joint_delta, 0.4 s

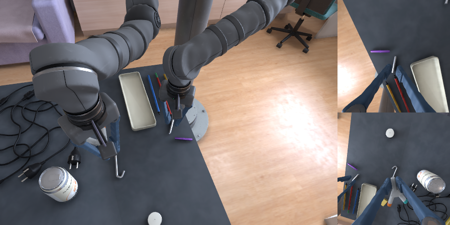R joints 58 1 28 58 100 148 61, 658 -377 149, 1 8 -100, 56 -83 -6, 13. L joints 79 -18 -111 49 -111 82 -157, 516 -181 38, 1 -1 -100, -37 -93 0, 15. Camera 891 -301 608, -58 16 -80, 16 98 8

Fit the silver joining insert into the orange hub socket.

R500500500500500500500488 L471476491438506497471499
